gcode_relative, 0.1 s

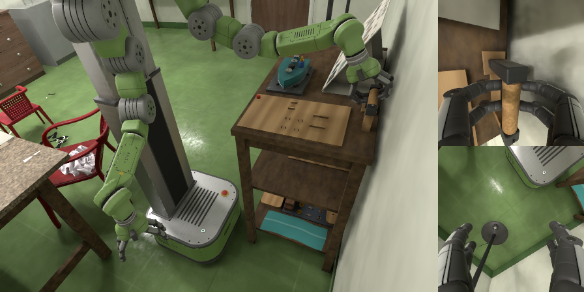R 175 -429 689, 0 0 -100, 60 80 0, 126, tips 18 -74 147, 18 74 147, -18 74 147, -18 -74 147. L 746 223 931, 50 0 -87, 87 1 50, 21, tips 19 19 129, 18 -18 129, -18 -19 129, -18 18 129. Base. Camera 692 -651 1483, -42 61 -67, 88 45 -14

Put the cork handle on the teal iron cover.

T2 G91 G1 X-0.9 Y0.4 Z8.8 A0.0 B0.0 C0.0 S6.3
